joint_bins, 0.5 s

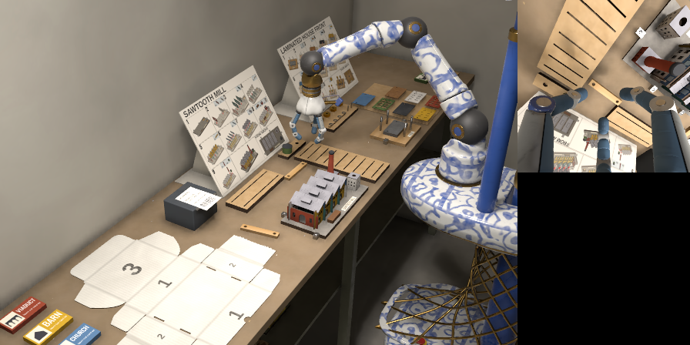R joints 23 43 66 91 -41 74 -47, 517 165 122, 0 -1 -100, -12 99 -1, 54, tips 0 -35 146, 30 17 146, -30 17 146. Torso joints 514. Base. Camera -356 1882 1180, 45 -72 -53, -85 -52 -1

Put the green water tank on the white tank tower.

114 171 107 64 109 139 69 97 128 128 128 128 128 128 128 128 128 128 128 128 128
